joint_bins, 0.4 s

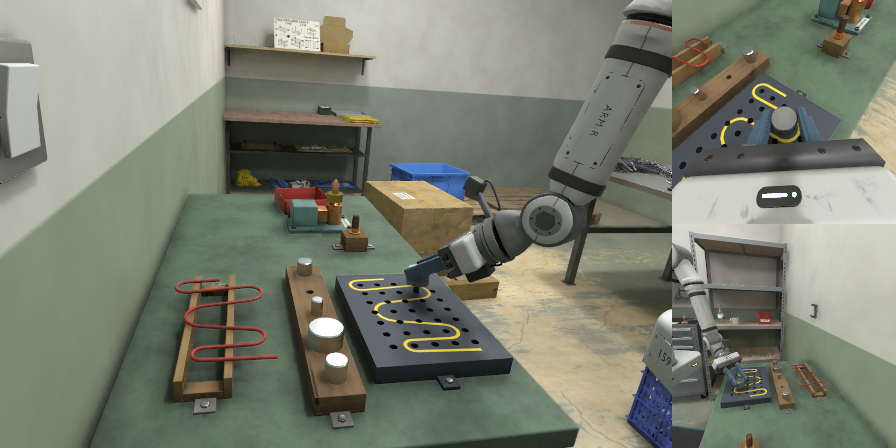R joints 3 24 141 -147 41 -10, 545 -107 70, 70 -40 -59, -50 -87 0, 37. Torso joints 491. Camera 633 582 371, 8 -94 -33, -99 -11 7

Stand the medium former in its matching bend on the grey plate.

128 137 128 123 136 135 0 128
